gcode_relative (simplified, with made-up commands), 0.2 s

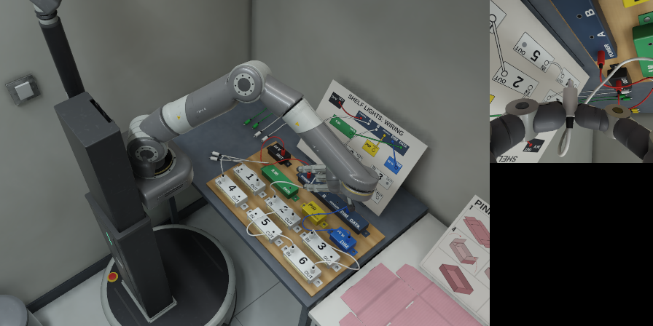R 498 -393 1007, 40 57 -72, -85 52 -7, 6, tips 0 -17 158, 30 95 176, 0 13 160, -30 108 170. Base. Camera -321 -952 2187, 40 50 -76, 78 -63 0

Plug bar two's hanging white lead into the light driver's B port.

G91 G1 X8.6 Y6.3 Z-34.4 A3.4 B1.2 C-6.4 S0.0
